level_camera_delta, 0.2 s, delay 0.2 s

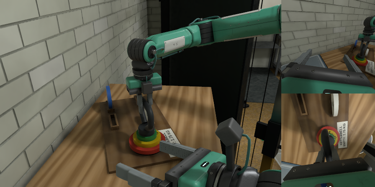R -3 393 714, 1 100 0, 96 -1 27, 21. L -2 277 324, -78 11 62, 62 22 75, 110. Base. Camera 558, -2 42 91, 100 5 0

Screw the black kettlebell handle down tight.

R498500495500581501479 L499501499500500500500 B500500501
